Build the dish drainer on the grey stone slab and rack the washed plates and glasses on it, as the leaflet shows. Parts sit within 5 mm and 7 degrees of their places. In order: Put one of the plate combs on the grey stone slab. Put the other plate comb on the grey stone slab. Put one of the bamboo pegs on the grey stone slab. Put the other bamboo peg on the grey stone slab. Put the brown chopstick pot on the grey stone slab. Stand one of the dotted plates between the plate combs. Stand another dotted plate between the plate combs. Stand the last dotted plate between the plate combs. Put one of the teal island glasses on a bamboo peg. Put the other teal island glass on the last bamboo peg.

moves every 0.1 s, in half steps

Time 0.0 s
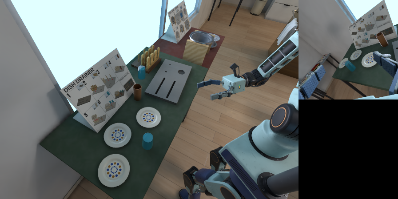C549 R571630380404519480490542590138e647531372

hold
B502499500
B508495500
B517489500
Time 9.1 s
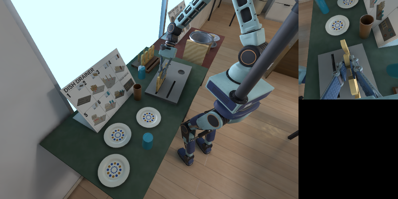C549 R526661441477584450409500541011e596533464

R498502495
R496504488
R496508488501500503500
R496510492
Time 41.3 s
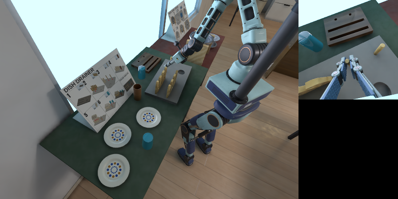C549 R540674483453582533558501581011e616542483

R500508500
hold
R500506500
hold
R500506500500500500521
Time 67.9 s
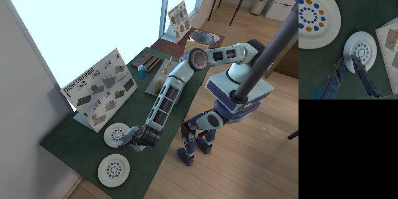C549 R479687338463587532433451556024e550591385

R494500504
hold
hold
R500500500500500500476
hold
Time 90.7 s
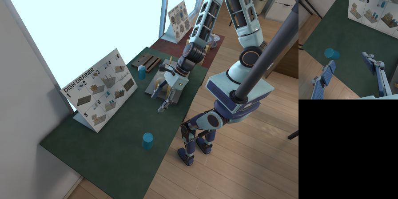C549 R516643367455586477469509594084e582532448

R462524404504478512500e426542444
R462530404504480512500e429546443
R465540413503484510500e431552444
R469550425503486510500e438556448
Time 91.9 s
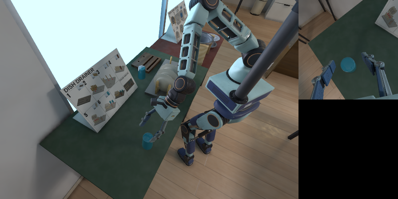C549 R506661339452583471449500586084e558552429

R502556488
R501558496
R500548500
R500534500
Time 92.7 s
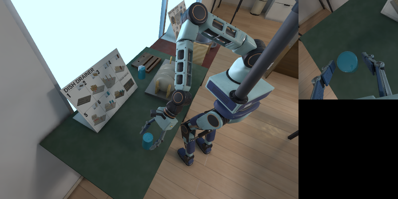C549 R506677337452583471449500586084e551564426

hold
hold
R500500500500500500460
R500500500500500500460
R500500500500500500460
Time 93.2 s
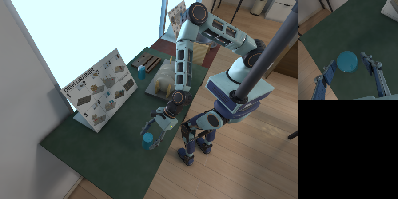C549 R506677337452583471449500586070e551564426

R500500500500500500460
R500500500500500500460
R500500500500500500490
R500488500500500500490
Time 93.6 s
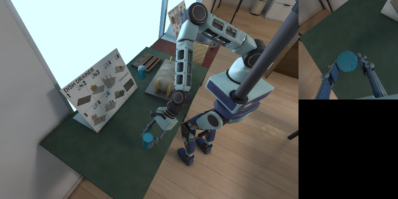C549 R506677337452583471449500586053e551564426

R499464502500500500490
R503436510500502500500
R506414519
R509406535500504500500e553424531
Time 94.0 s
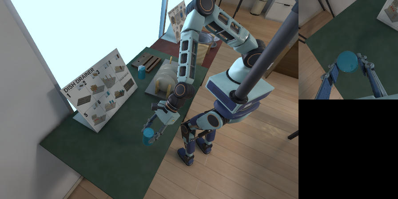C549 R507667338451583471450500587053e557553429

R514410551500506500500
R517420567500506500500
R519430579502506501500
R522442586502506501500
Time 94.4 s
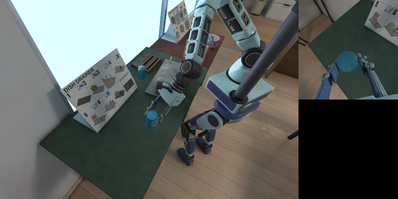C549 R510648351450582473453500588053e573537438

R524448593501506498500e588444550
R525456598501506498500e591452549
R522464599500506500500e594458540
R524468600500508500500e596466536
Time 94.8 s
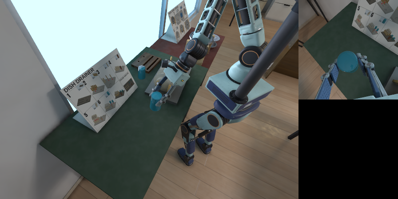C549 R515636372449582475457500590053e594525448

R526472600501508498500e592476539
R525476602501508498500e586490550
R523476604500508500500e584508563
R525476604500508500500e584522574
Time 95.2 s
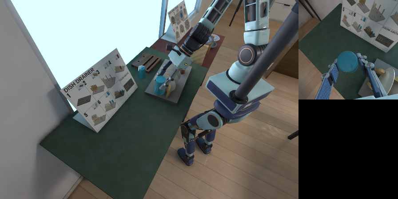C549 R521629397447582479463500593053e613523459

R525476604500508500500e585536579
R525474604500508500500
R525476604500508500500
R525476604500508500500
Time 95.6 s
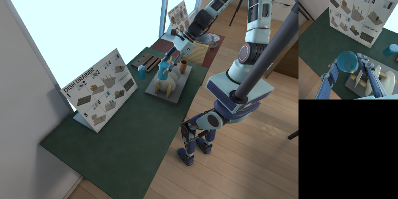C549 R526624420446582482469501595053e633532476

R523478604500508500500
R523482604500508500500
R524486606500508500500
R524494606500508500500
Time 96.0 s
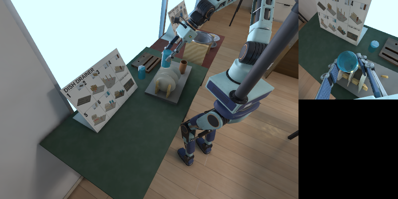C549 R531620440445582484473501596053e651544486

R525500609500508500500
R526510607503508499500
R525522604503508499500
R522540595500506500500
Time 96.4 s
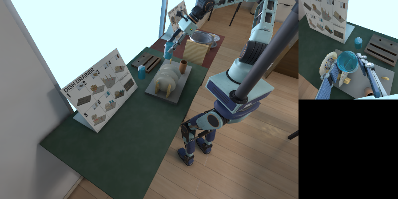C549 R537622466444582487479501598053e663555489

R521558586500506500500
R517572567
R511584546502504501500
R507582528502504501500
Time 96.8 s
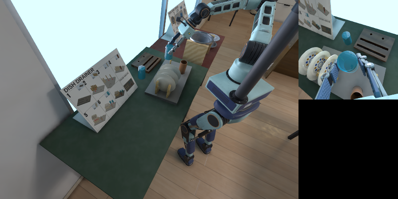C549 R541639481444582489482501598052e667565493

R505564510500504500500e494520511
R502540501e493514508
R500516500e495504502
Re498498499
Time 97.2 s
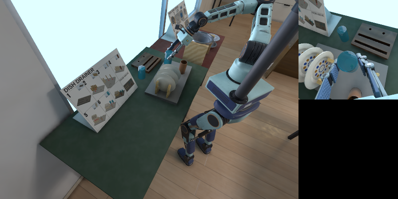C549 R541649483444582490484501599052e666569494

hold
hold
R499522502
R499544502503500499500
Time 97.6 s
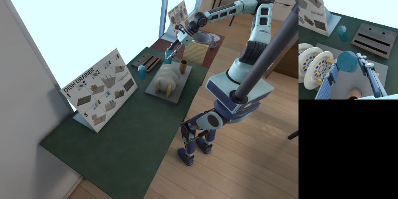C549 R541650483444582490484501599053e666569495

R497556501
R500560500500500500500e486530514
R502556501
R502544501
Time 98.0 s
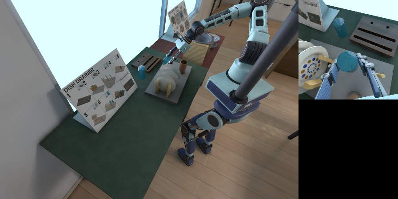C549 R541663483444582490484501599052e663574498

R500532500
R500524500
R500518500
R500510500
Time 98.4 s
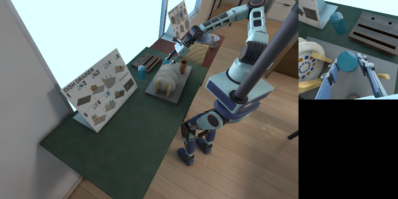C549 R541670483444582490484501599052e661577499

R501506498
hold
hold
hold
R502500501500500500523
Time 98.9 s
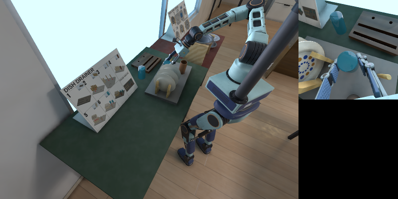C549 R541670483444582490484501599053e661577499

hold
hold
hold
hold
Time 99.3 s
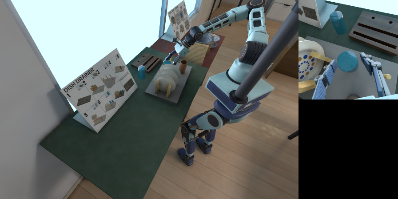C549 R541670483444582490484500599076e661577499

hold
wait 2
R502476501
R504452501e515476488
R500436500e515470486
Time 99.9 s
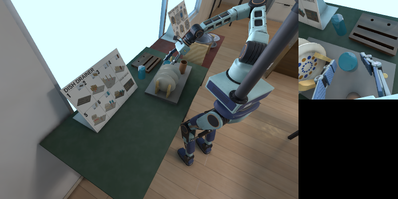C549 R541665483444582491484500599076e663574498

R486428497500500500508e500468489
R457432491e468466499
R428444487500502500500e435472509
R406464484e408478514
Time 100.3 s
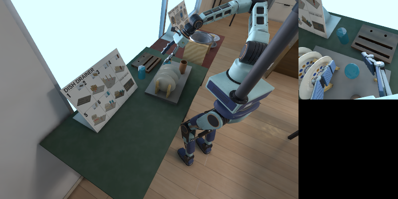C549 R533650482444582491485500599084e656567497

R395482480500502500500e393488515
R392498481502502501500e388496511
R394510482502504501500e390504506
R398522483
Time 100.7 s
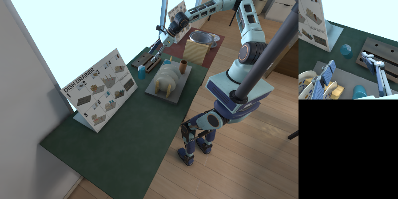C549 R509649477445583492486501599084e632566500

R410536485501502503500
R442544490501502503500
R472542496
R489528500
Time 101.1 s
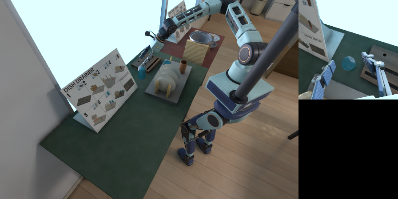C549 R495658474445583493487500599084e616571499

hold
hold
hold
R498522493
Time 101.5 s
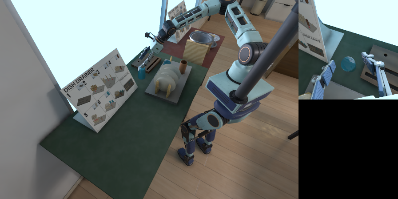C549 R495659474444583493488500599084e616572499

R496544486e484522503
R495556490e483530505
R499558497e487532506
R500548500
